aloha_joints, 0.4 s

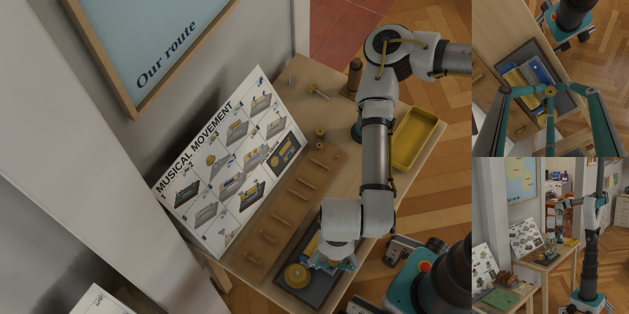R joints 77 -9 -106 112 73 -82 2, 278 233 875, -1 0 -100, -52 85 0, 21, tips 0 -17 198, 15 8 199, -14 9 199. Torso joints 428. Base. Camera 124 563 2134, 37 -29 -88, -77 -63 -12
[1.350, -0.149, -1.843, 1.946, 1.275, -1.438, 0.029, 0.12, 0.000, -0.017, 0.198, 0.015, 0.008, 0.199, -0.014, 0.009, 0.199, 0.428, 0.000, 0.000, 0.000]

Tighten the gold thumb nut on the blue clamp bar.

[1.223, -0.127, -1.763, 1.941, 1.193, -1.567, 1.073, 0.04, 0.000, -0.002, 0.193, -0.005, -0.003, 0.191, 0.004, -0.002, 0.191, 0.428, 0.000, 0.000, 0.000]
